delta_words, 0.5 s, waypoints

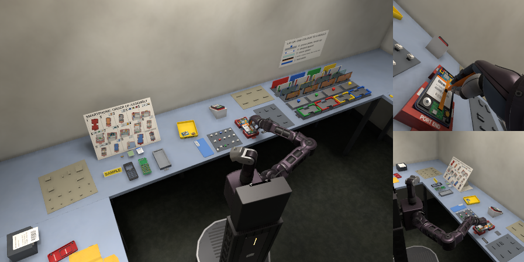R 387 1386 1425, -13 91 40, -38 -42 83, 0, tips 13 33 104, 22 47 106, 5 44 105, -9 36 47, -18 35 43. Base. Camera 2276, 1 72 70, 100 -1 0

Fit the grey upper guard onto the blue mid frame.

R right 2 up 10 away 4 tipaway 0t500508497i497492497m500496498r500500500l500500500 B500500500
